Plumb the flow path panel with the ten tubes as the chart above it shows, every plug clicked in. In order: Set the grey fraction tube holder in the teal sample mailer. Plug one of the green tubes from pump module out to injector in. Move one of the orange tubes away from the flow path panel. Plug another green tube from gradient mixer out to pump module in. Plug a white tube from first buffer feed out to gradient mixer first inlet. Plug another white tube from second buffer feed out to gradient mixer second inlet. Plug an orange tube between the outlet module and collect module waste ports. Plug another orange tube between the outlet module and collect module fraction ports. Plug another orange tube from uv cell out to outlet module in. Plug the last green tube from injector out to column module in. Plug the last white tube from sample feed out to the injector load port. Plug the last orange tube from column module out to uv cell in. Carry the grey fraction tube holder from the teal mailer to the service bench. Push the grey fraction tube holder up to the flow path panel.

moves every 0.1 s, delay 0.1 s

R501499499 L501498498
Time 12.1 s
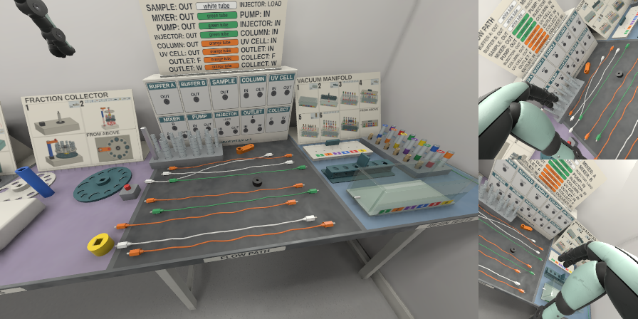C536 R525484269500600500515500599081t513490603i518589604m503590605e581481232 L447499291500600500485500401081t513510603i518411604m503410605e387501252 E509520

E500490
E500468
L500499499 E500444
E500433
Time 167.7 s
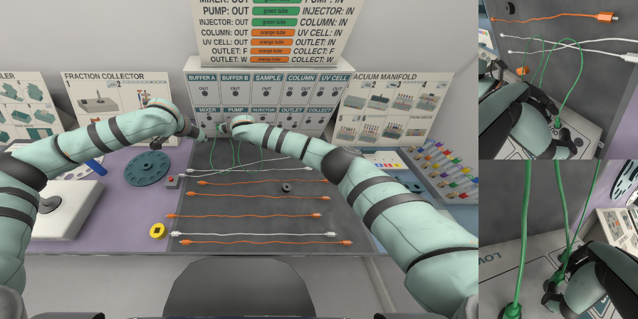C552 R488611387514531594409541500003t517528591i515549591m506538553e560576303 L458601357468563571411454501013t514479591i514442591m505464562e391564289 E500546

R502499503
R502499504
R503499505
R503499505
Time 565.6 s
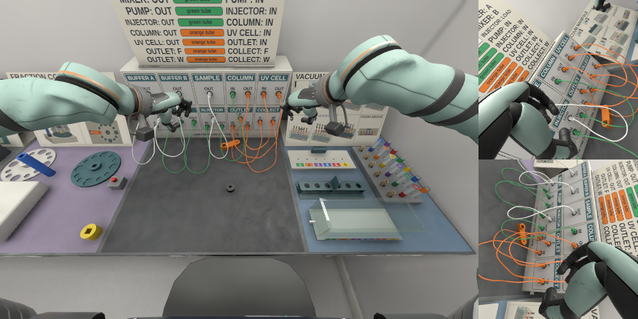C552 R539569338521594528426496568014t515521591i514558592m506536562e614543282 L460569335512596525450528418014t514479590i514442592m506463562e376532272 E500546

R507503499494511512500 L490504498492492494500
R507503499494511512500 L490504499493492494500
R507504499494512512500 L491504499493492494500
R508504499493512511500 L490504498493492494500
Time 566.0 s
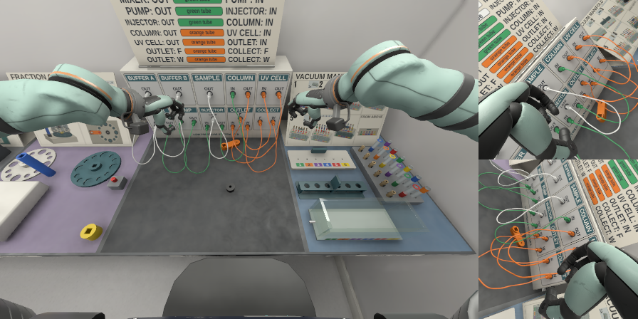C552 R541571338507598517441491580014t515521591i514558592m506536562e617544278 L456572335519597516464522410014t514479590i514442592m506463562e375532269 E500546

R508503499493511511500 L490505498493492494500
R507504499494511512500 L490505498493492494500
R507504499494512512500 L490504498493491494500
R507504499494512512500 L490504498493491494500
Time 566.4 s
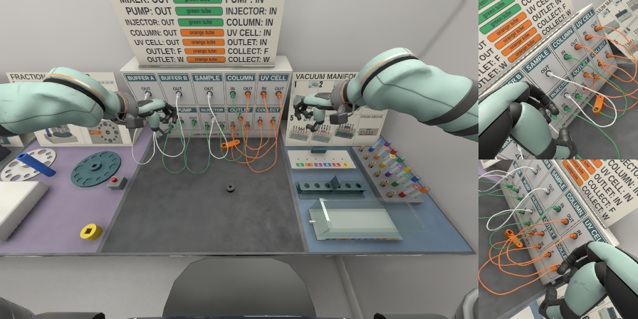C552 R544574337491599506458490590014t515521591i514558592m506536562e620545274 L451574334527596508478514404014t514479590i514442592m506463562e373532266 E500546

R507504499494512512500 L491504498493492494500
R507505498494511512500 L491504498494492495500
R508505498494511511500 L491503498495493495500
R507503499494510510500 L493502498496495496500
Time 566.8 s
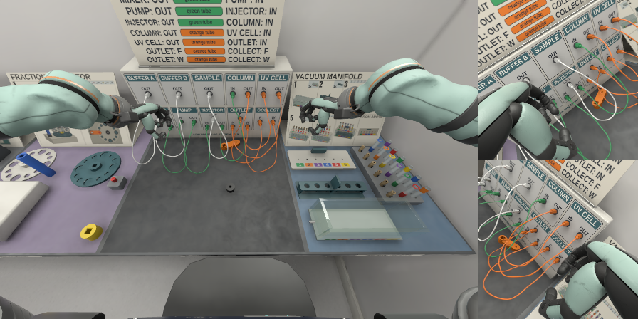C552 R547577337472596500478494597014t515521591i514558592m506536562e623546269 L447577334535594502491506401014t514479590i514442592m506463562e371532263 E500546

R506502499495509509500 L495502498497496498500
R504502499497507507500 L497501499498497498500
R502501499498504504500 L498500499499498498500
hold
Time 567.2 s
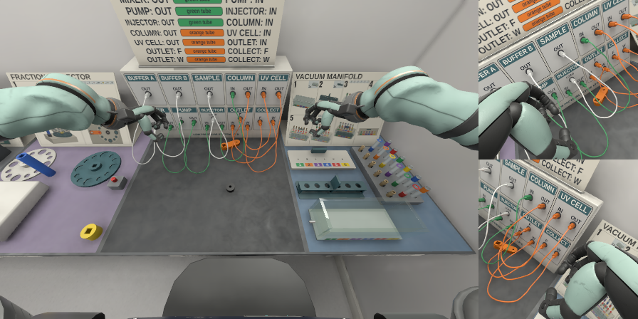C552 R548578337463593498487497599014t515521591i514558592m506536562e624546267 L446578334538593501495503400014t514479590i514442592m506463562e371532262 E500546

hold
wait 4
L501499499
hold
hold
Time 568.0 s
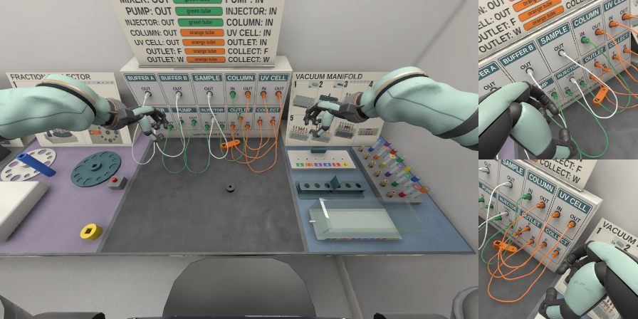C552 R548578337463593498487497599014t515521591i514558592m506536562e624546267 L446578334538593501495503400014t514479590i514442592m506463562e371532262 E500546

hold
R500498500501499499500t500502499i500498499
R499498501503497497500t500507497i501493497m500500499
R497497503505495494500t500502499i500498499m500500501
R496495506506492492500t500507498i501494498m500500499
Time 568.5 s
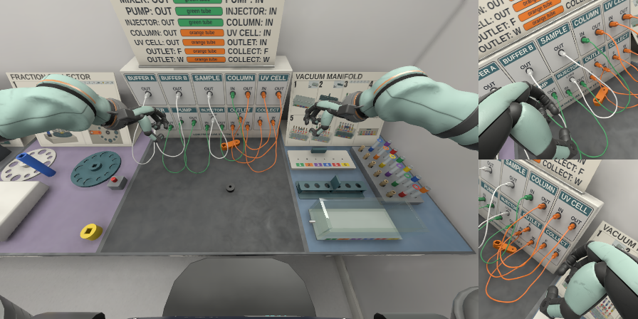C552 R548577338468595500483494598008t515525589i515553590m506536562e623547268 L446578334538593501495503400014t514479590i514442592m506463562e371532262 E500546

R495494508508490490500t500499502i500502502m500500501
R494495508509489489500
R494495508509489488500
R494495508509489488500t500498500
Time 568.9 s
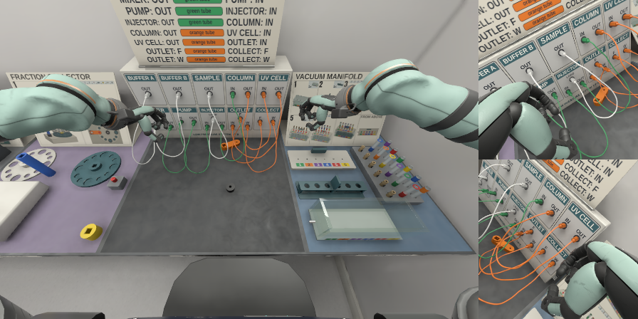C552 R546576343483598508465486593009t515524591i515555592m506536562e621548273 L446578334538593501495503400014t514479590i514442592m506463562e371532262 E500546

R495495508509489488500
R495495508509489489500
R495495508509489489500
R495495508509489488500
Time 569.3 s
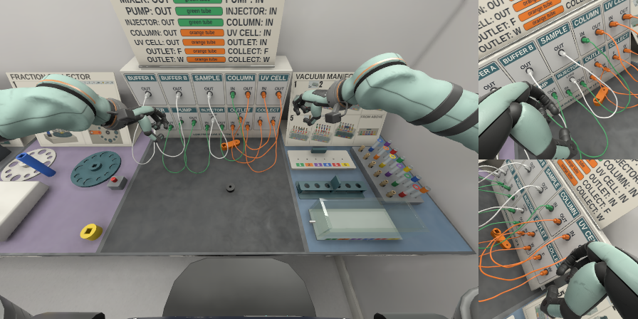C552 R544574347499598520447482583010t515523590i515555592m506536562e617548278 L446578334538593501495503400014t514479590i514442592m506463562e371532262 E500546

R495495508509489488500
R495495507509489489500
R495495508509489489500
R495496508509489488500
